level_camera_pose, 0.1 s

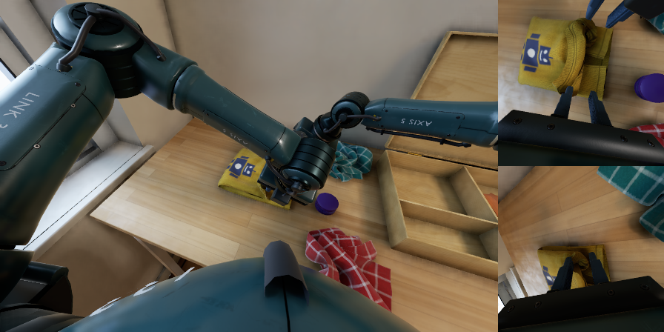R 132 380 411, -38 88 28, 84 46 -30, 30. L 71 379 279, -7 90 43, 89 25 -37, 30. Base. Head 8 46. Camera 1174, 0 72 70, 100 0 0
R533595353462588528584546470030 L518595320493590543589525463030 B500500500 E500500

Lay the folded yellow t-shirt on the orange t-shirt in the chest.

R533591353471592524588536468031 L517591319499592540591517462030 E501500
